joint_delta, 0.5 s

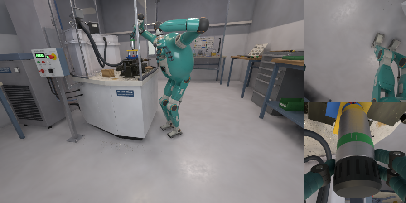R joints 143 95 -73 128 108 -102 -12, 375 -268 1222, 49 -11 -86, 24 97 1, 44, tips 0 -30 145, 12 31 147, -12 29 146. L joints 53 102 -23 125 -71 101 -28, 323 374 1000, -15 7 -99, 28 -95 -11, 126, tips 0 75 145, 12 -74 147, -12 -74 147. Torso joints 445. Base. Camera 852 1298 1067, -38 -85 -37, -91 42 -4

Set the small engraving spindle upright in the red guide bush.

R490506500518496510509485t500526491i500478494m500479493 L498501500500500498499500 B500500500
